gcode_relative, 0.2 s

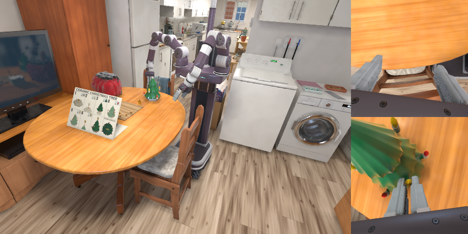R 76 -529 140, 39 24 -89, 50 -86 -1, 12. L 485 32 285, 2 -44 -90, -99 14 -9, 94. Base. Camera 1571 571 822, -77 -40 -50, -49 87 6

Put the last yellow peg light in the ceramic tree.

T1 G91 G1 X0.4 Y0.2 Z-4.9 A0.0 B0.0 C0.0 S0.0
